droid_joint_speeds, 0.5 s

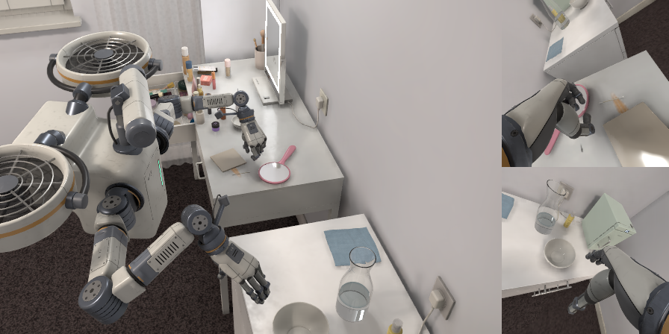R joints 96 79 -68 122 -105 94 -126, 406 -299 258, -1 0 -100, 97 -26 -1, 96, tips 15 -12 123, 21 106 124, 4 106 125, -13 107 122, -28 104 102. L joints -33 66 39 95 101 -80 -64, 318 417 60, -3 4 -100, -61 79 5, 12, tips 17 -28 106, 17 -66 108, 6 -44 75, -10 -40 66, -21 -39 59. Torso joints 480. Camera 539 -1013 1258, -12 75 -65, 99 14 -1

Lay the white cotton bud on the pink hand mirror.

[0.00, 0.00, 0.00, 0.00, 0.00, 0.00, 0.00, 0.00, 0.000, 0.000, 0.000, 0.000, 0.000, 0.000, 0.000, 0.000, 0.000, 0.000, 0.000, 0.000, 0.000, 0.000, 0.000, -0.01, -0.10, -0.11, 0.14, 0.08, -0.12, -0.38, 0.94, 0.000, -0.004, -0.002, 0.000, 0.008, -0.004, -0.002, 0.000, -0.001, 0.000, 0.000, 0.002, -0.001, 0.002, 0.000, 0.000]
